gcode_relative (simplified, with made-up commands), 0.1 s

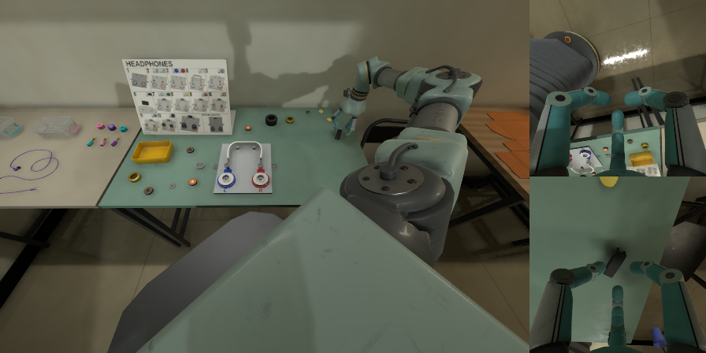R 317 -728 53, 0 0 -100, -91 -41 0, 41, tips 0 -29 147, 25 14 146, -24 14 146. L 314 368 200, 0 0 -100, 42 91 0, 22, tips 0 19 133, 17 -10 132, -17 -9 133. Base. Head -41 55. Camera 78 -48 584, 43 -37 -82, -66 -75 0

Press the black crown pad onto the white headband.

T1 G91 G1 X-0.2 Y-0.2 Z-6.6 A0.0 B0.0 C0.0 S40.5
T2 G91 G1 X0.0 Y0.0 Z0.0 A0.0 B0.0 C0.0 S22.4
